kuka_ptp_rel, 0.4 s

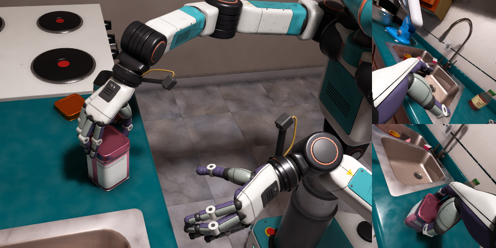R joints 103 1 -83 47 81 -63 15, 716 97 115, 1 1 -100, 85 53 1, 75, tips 15 6 123, 21 96 121, 4 96 123, -13 95 120, -28 90 103. L joints 50 72 -30 125 26 -67 137, 597 333 192, 84 -43 -34, -46 -89 0, 93, tips 15 10 122, 21 -104 119, 4 -105 123, -13 -106 120, -28 -101 99. Torso joints 321. Camera 776 742 741, -25 -71 -66, -96 26 9

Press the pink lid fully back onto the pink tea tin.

R: PTP_REL {A1 0.52, A2 -0.01, A3 0.45, A4 -0.42, A5 0.21, A6 -0.61, A7 -0.36}
R: GRIP(60.8)
R: SET_thumb({thumb_x 1.3, thumb_y 1.1, thumb_z 0.0})
R: SET_ring({ring_x -0.4, ring_y 1.3, ring_z 0.1})
L: PTP_REL {A1 0.29, A2 -0.35, A3 -0.05, A4 -0.13, A5 0.05, A6 -0.15, A7 -0.33}
